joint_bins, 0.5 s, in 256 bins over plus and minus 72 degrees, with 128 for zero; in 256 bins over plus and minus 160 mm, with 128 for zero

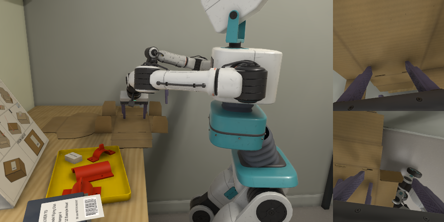R joints 74 66 -63 102 -86 104 -70, 423 -343 876, -8 10 -99, -96 -27 5, 128. L joints 88 -11 -100 60 -83 45 -7, 505 -254 819, 15 -57 -81, 97 25 0, 90. Torso joints 268. Base. Camera 181 967 1201, 12 -96 -27, -99 -14 3

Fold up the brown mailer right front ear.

125 126 126 126 125 124 127 255 128 128 128 128 128 128 128 180 128 128 128 128
